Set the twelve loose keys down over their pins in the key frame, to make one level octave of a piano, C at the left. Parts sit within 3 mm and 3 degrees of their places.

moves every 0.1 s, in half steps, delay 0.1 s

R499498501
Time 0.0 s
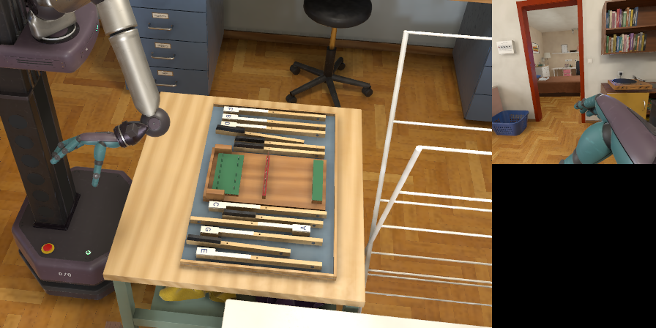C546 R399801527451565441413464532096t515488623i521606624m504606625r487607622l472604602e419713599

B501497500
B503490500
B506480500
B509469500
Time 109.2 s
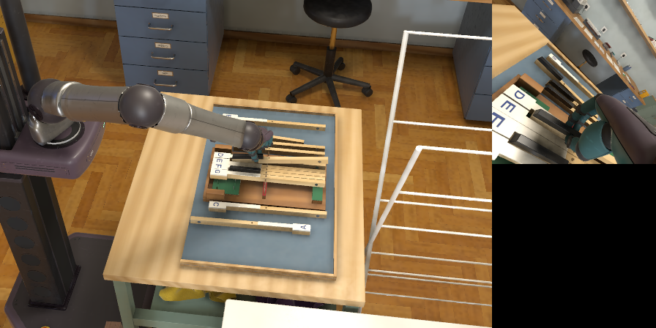C546 R515845585515599504517493598006t514536624i524556625m507557625r490543556l478542551e447741520

R500508500499500499500
hold
hold
R500508500500504500500
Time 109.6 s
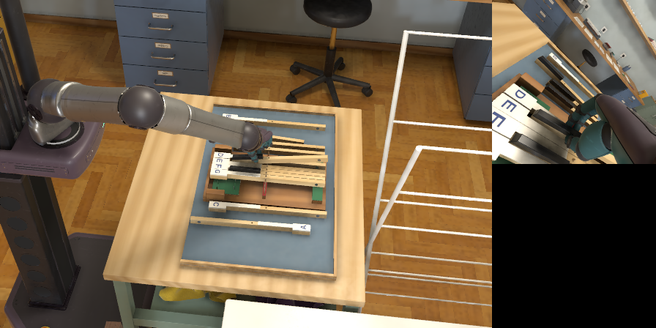C546 R515845585516599504517493598006t514536624i524556625m507557625r490543556l478542551e447741520

R500506500500506500500
R500508500500506503500
R500512500
R501514499
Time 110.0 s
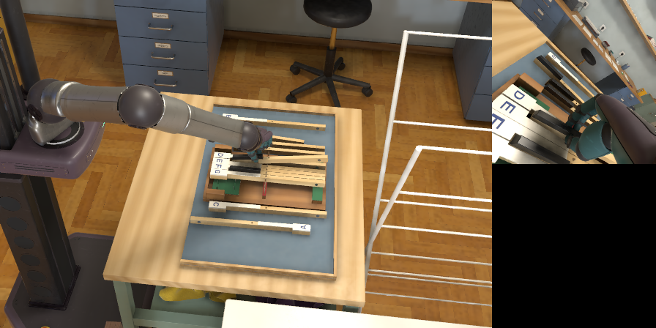C546 R515845585515599504519493598006t514536624i524556625m507557625r490543556l478542551e447741520

R501516499
R501518499500500503500
R501520499
R501520499
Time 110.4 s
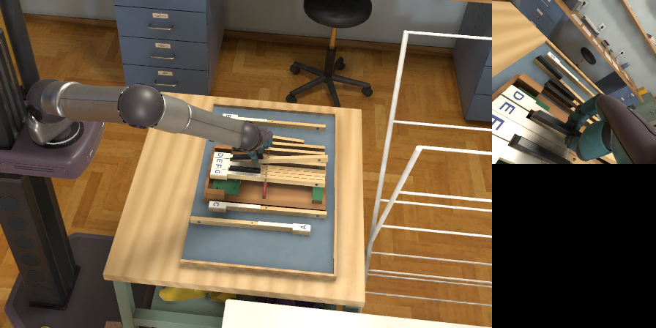C546 R516845586515599504520493598006t514535624i524556625m507557625r490543556l478542551e447741521

hold
hold
R503500497501504504500
R504482496501508507500
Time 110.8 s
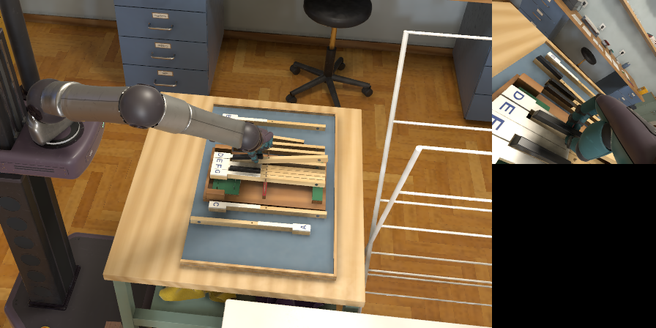C546 R516846586514599504520493598006t514535624i524556625m507557625r490543556l478542551e447741521

R502480496503508506500
R499486499503504500500
R494498500500502497500
R497506500
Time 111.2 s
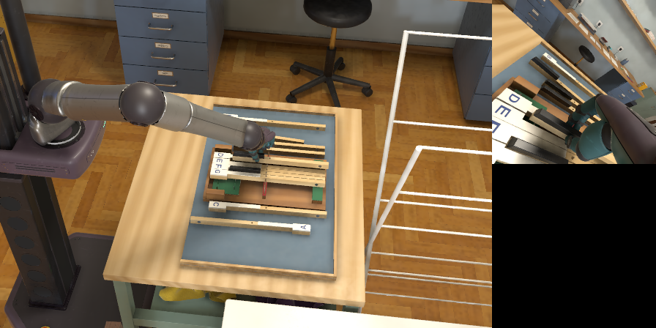C546 R516844585512599505523493597006t514535624i524556625m508557626r490543556l478542551e446740521

R497510500500500497500
R497510500500500497500
R497510500
R499508499500500497500
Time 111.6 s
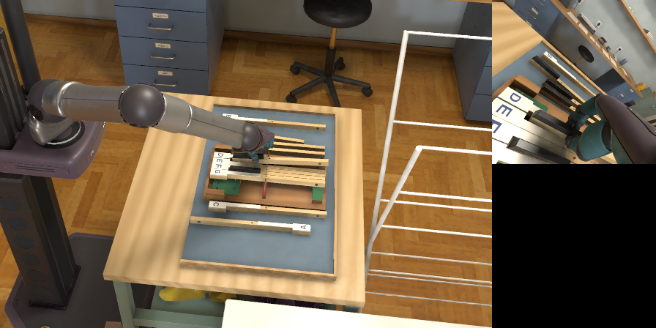C546 R516845585513599504524492597006t514535624i524556625m508557626r490543556l478542551e447741520

R499508499
hold
hold
R499504499499502501500
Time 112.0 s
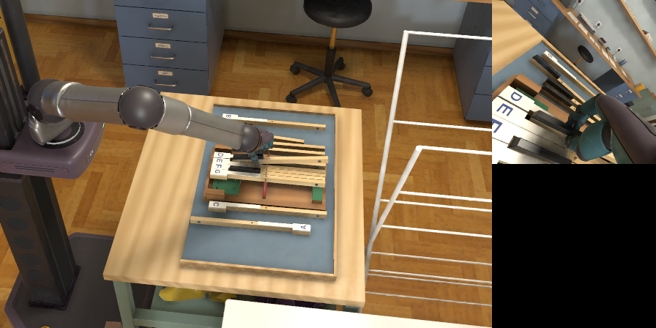C546 R516846585514599505523492597006t514535624i524556625m508557625r490543556l478542551e446741520

R500504500499504501500
R500506500
R499510499
R499512499500500497500
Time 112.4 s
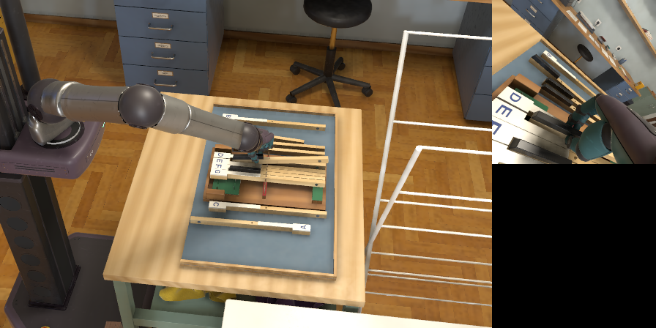C546 R516846585514599504525493597006t513535624i524556625m508557625r490543556l478542551e447741520

R497514500
hold
R499514499
hold
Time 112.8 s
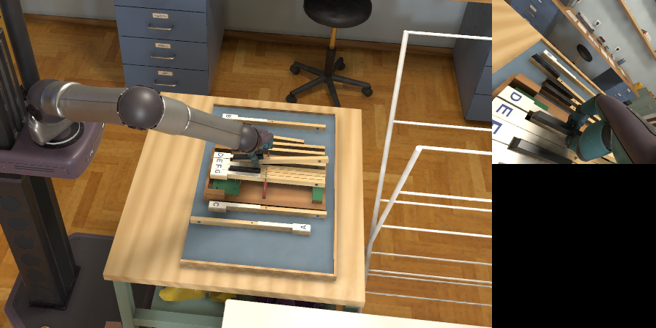C546 R516846585515599504525492597006t513535624i524556625m508557625r490543556l478542551e446741520

Rt505524491i497491496
hold
hold
R501510499500502506500
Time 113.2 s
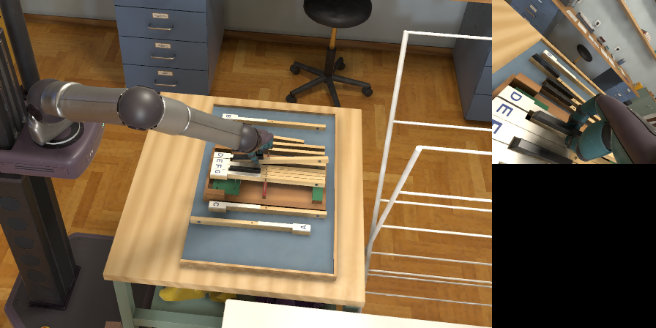C546 R516846585515599504525492597006t513535624i523556625m508557625r490543556l478542551e446742520

R501508499501502510500
R504506499502502514500
R504504499504502516500
hold
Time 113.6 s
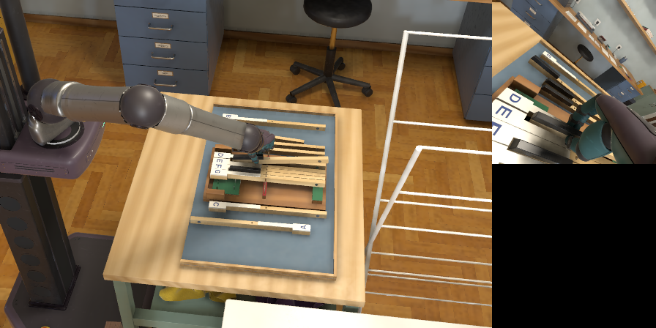C546 R516846585508600505526493596006t513535624i523556625m508557625r490543556l478542551e448742521

hold
R501506499500500503500
hold
hold
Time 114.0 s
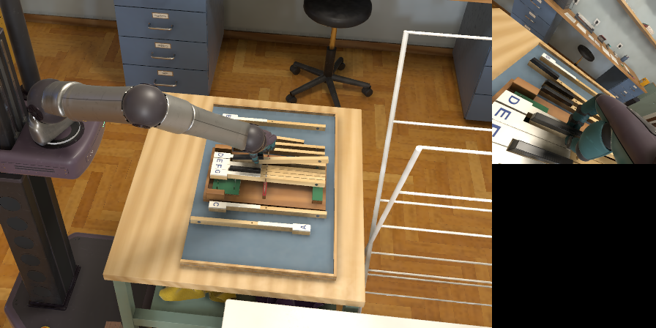C546 R516846585506600506526493596006t514535624i523556625m508557625r490543556l478542551e448742522

hold
R499502499499500499500
R497498500499498496500
R497496500499496496500
R494492500499494496500i499491497m498486493
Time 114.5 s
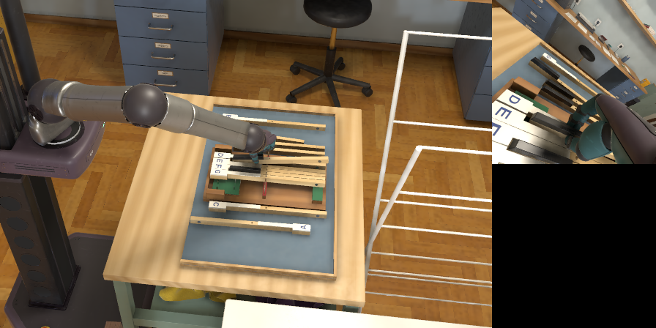C546 R516846585507600505525493597006t514535624i523556625m508557625r490543556l478542551e448742522

R494490500500496500500
R494490503501496504500
R494490503501496507500
R494490503500496508500
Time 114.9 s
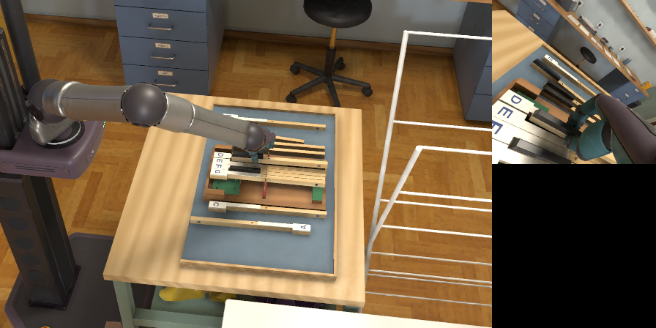C546 R516844585505600506522493597006t514535624i524556625m508557626r490543556l478542551e448741522

R496492501501498510500
R496492501501498510500
hold
hold
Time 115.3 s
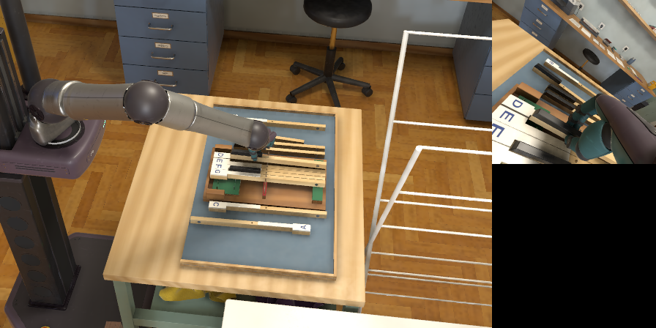C546 R515843586500600506521494598006t514535624i524556625m508557626r490543556l478542551e449741524

hold
hold
R500498500499498499500
R500500500497498497500
R499502501496496496500
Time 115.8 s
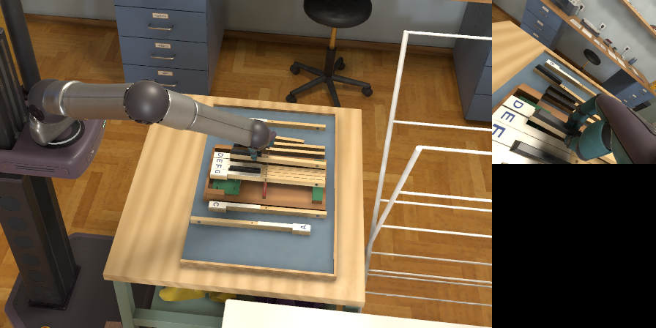C546 R515843586500600506520495598006t514535624i524556625m508557626r490543556l478542551e449741524

R499502501496496496500
R499504501
R499506501497498497500
R497508500
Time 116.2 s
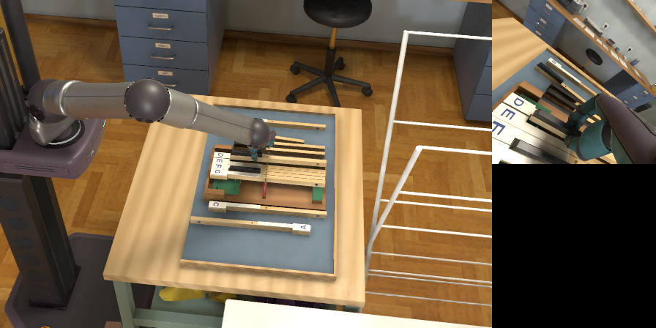C546 R515844586502600504518496598006t514535624i524556625m508557626r490543556l478542551e449741525

R497508500500500497500
R497508500500500497500
R497508500500500497500
R497506500500500497500t503524491i498492497m497485492
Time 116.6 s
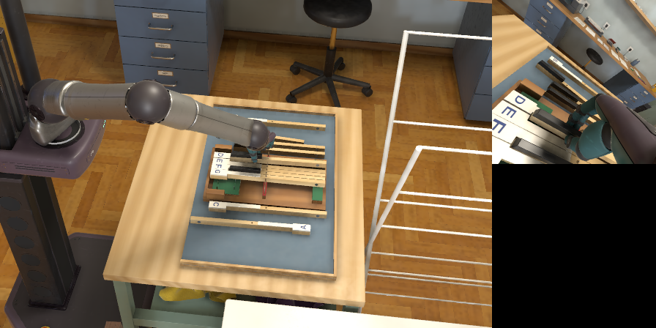C546 R515846586503600503518496598006t514535624i524556625m508557626r490543556l478542551e450741525

hold
hold
hold
R499500499502498496500
R497502497505498493500
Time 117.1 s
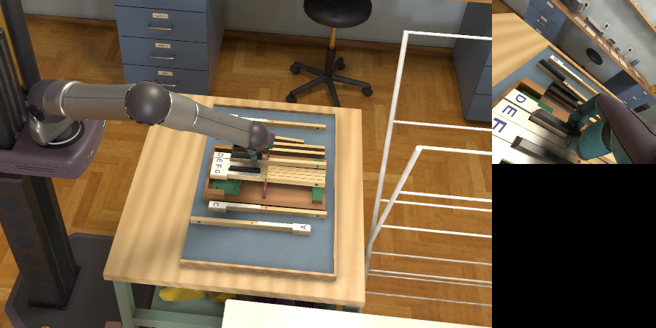C546 R515846586504600503518496598006t514535624i524556625m506557626r490543556l478542551e449742524

R496504496506496489500
R496504496506498489500
hold
R499500499t502523490
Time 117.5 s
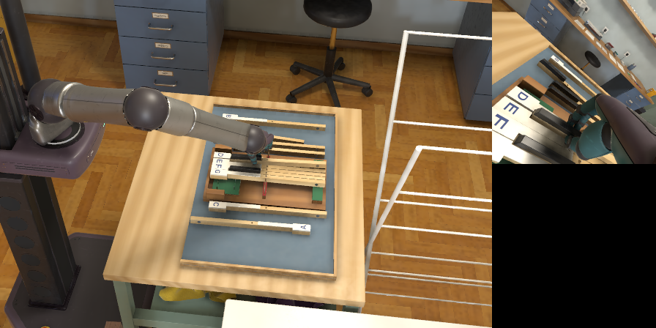C546 R515847586509599507516492598006t514535624i524557625m506557626r490543556l478542551e448744520

R499500499501500499500
hold
hold
Rt501518494i499493498m499489495
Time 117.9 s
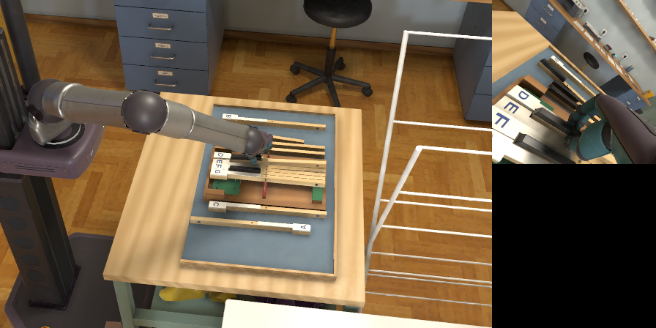C546 R515847586510599508516491598006t514535624i524557625m506557626r490543556l478542551e448745519

Rt500506498i500498499m500496498
Rt500499500i500501500m500501500
Rt500497500i500503500m500503500
Rt500496500i500504500m500504500
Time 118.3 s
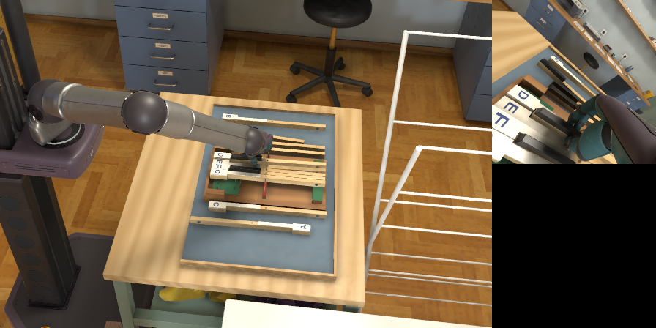C546 R515847585510599508516491598009t514534624i524558625m507559626r490543556l478542551e448745519

hold
hold
Rt501498500
R497498500t501498500
R497484500
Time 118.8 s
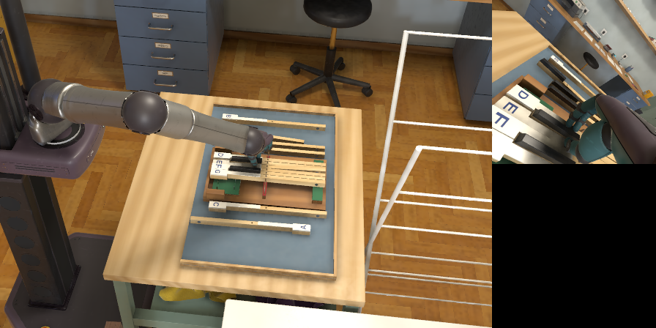C546 R515847585510599508516491598016t514531624i524561625m507562626r490543556l478542551e448745519

R499468499500502500500t500498500
R496454490499518499500t500501500i500501500m500501499r500499501l500500501
R495450480499536499500r500498503l500499504
R490464468497556497500r500498506l501497504
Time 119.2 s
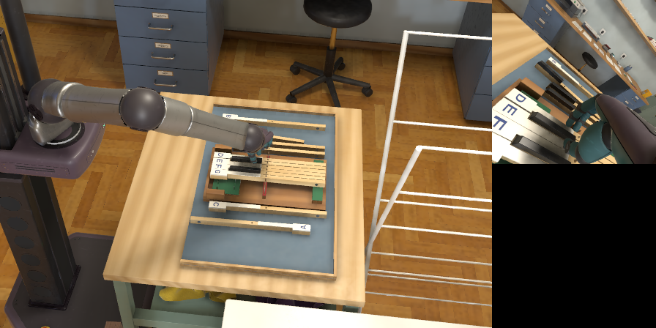C546 R515842585511599507521491597017t514530624i524562625m507563625r490542556l478542551e444738519

R489482461497572497500r500500505l500499504
R488494457496580496500r500499503l500500502
R488500454494582497500r500500502l500500502
R489500456493582498500r500500502
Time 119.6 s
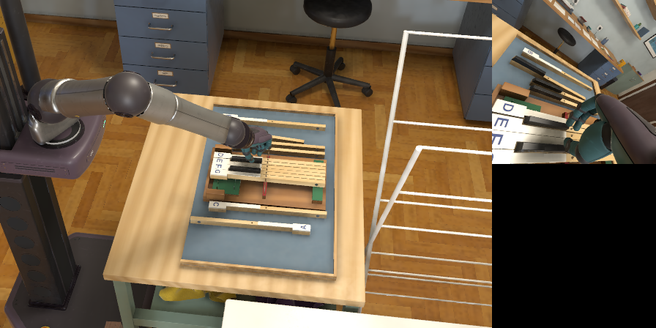C546 R513839578514599500559492580017t515531624i524562625m507563625r490541562l478540556e438727521

R489500456493582498500r500500502l501500502
R492500456493584498500r500500502e505444591
R491500454493584498500r500500502l501500502e508452601
R491500454492584500500r500500502e512460611
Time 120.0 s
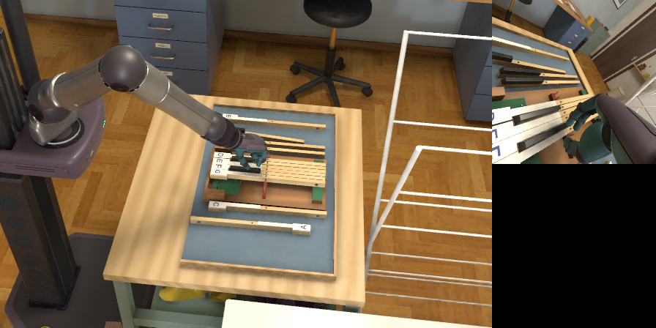C546 R512839570511599490590494542017t515531624i524562625m507563625r490541564l478540558e438718535

R491500454491582502500e514468612
R492498456491582502500r500499501l500499501e514480607
R493498454493584504500e517492590
R493500454493584504500
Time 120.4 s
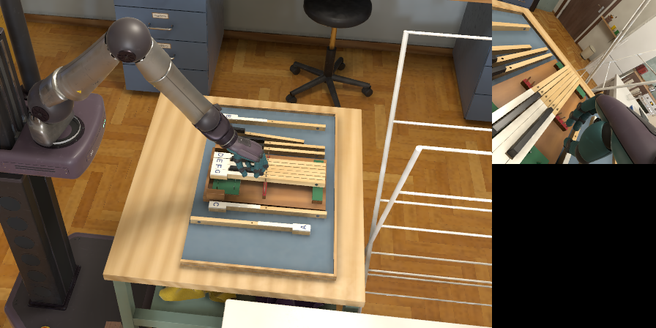C546 R510839561503598482600495494017t515531624i524562625m507563625r490540566l479539559e440713552

R493500454494584505500
R492502456494582505500
R493502454497582506500
R492502456498582507500
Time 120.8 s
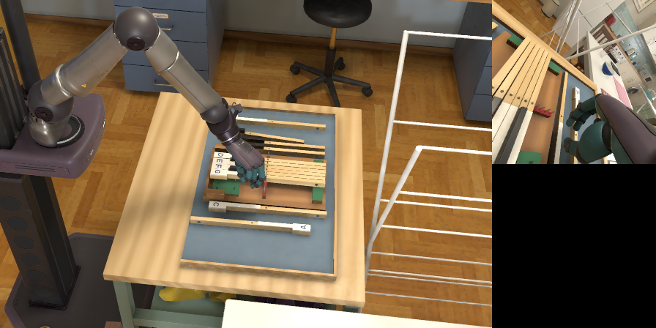C546 R509839553492598480584496446017t515531624i524562625m507563625r490540566l478539560e444716558

R493502454498582507500
R492502453498582507500
R491502451498582507500
R492502450501584507500
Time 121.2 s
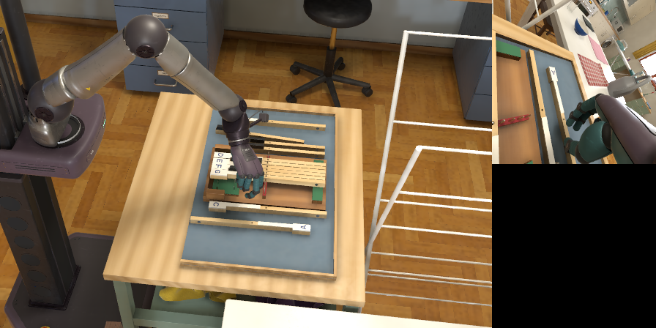C546 R508840545480597487548498412017t515531624i524562625m507563625r490540566l478539560e449722556

R492504450501582507500
R492524450503572506500
R491542454501558504500
R492552464500536503500
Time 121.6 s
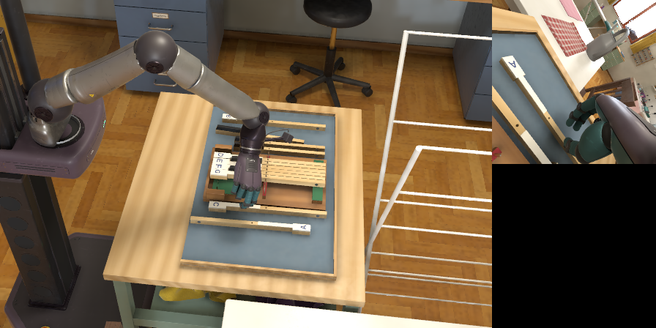C546 R506842537473596499503500400017t515531624i524562625m507563625r490540566l478539560e454732552

R494548476501518501500
R496532487
hold
hold
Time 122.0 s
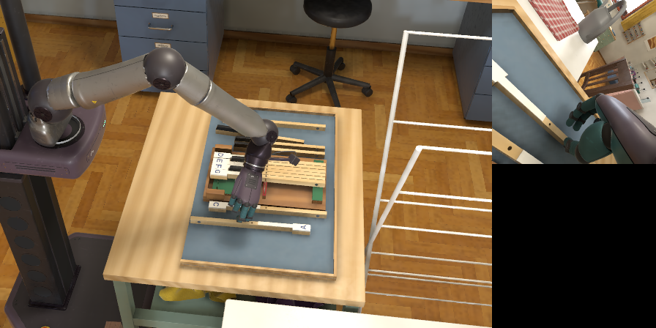C546 R505850533471596503491501400017t515531624i524562625m507563625r490540566l478539560e457737549

hold
R500508497t500499500i499501500
R503518497497502500500
R503528497
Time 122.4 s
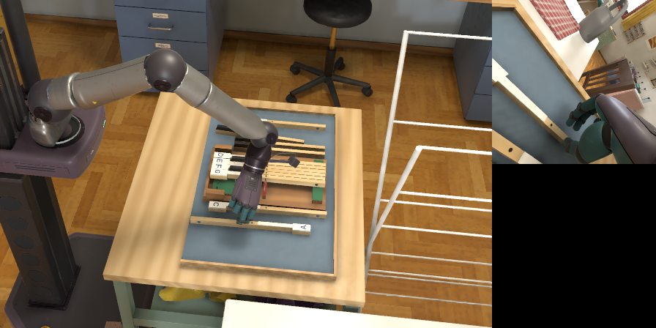C546 R506851533472596503491500400018t514530624i523563625m507563625r490540566l478539560e458739549

R500532500
R497534500
R497530500
R499520499
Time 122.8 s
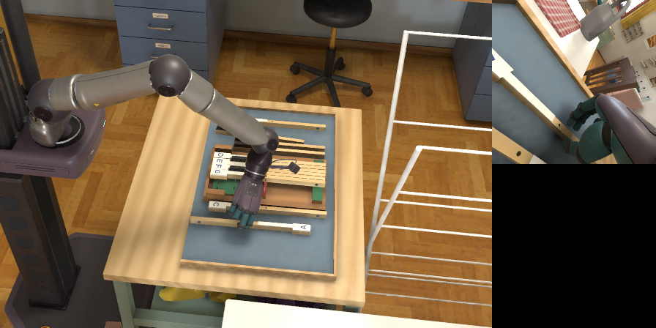C546 R506857533471596502491499400018t514530624i523563625m507563625r490540566l478539560e460743550

R499510499
hold
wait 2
Rt501504500i500496500m500495500
hold
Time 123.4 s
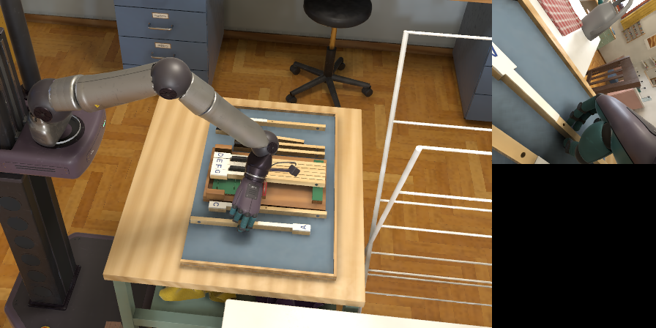C546 R506858533472596502491499400018t514530624i523563625m507563625r490540566l478539560e460744550

Ri500495500m500495500
Rt500503500i500495500m500495500
Rt500498500i500495500m500498500
Rt500499500i500499500m500499500
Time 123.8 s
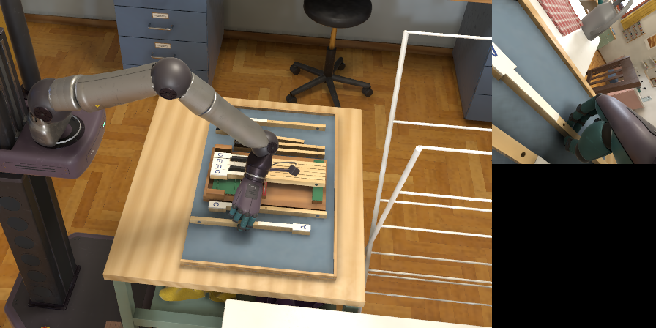C546 R506858533472596502491499400010t515533624i523558626m507558626r490540566l478539560e460744550

Rt501507498i500498499m499497498r500500499l501501499
Rt502516495i499495497m499494496r500500497l501500497
Rt502520494i499493497m499492496
Rt502517494i498492497r500500497l501500497
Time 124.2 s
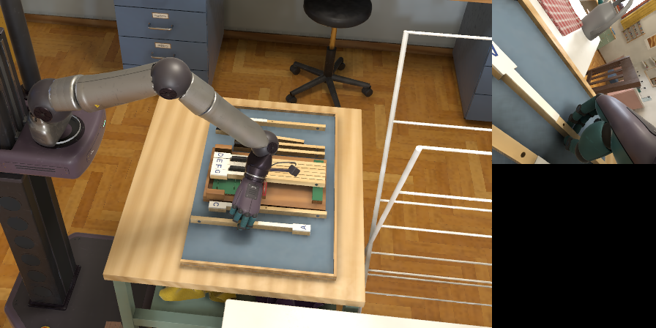C546 R506858533472596502491499400007t515534624i524557625m506557625r490540564l479539557e460744550

R497490500r500500497l501500497
R497478500t501516494
R499456499r500500497l500500498
R499434499t501515495r500500497l500500498e481458503
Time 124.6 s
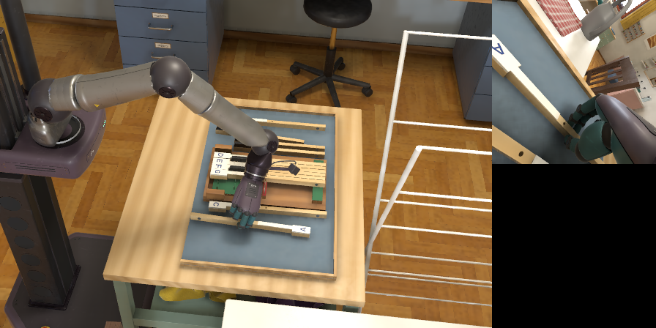C546 R506855533472596502491499400007t515535623i523558625m506557625r490540561l479539554e459742550

R500418500500498500500e474446505
R500408503500494500500r500501497l500501498e470442506
R504422510501478501500e469444507
R511448517501454501500
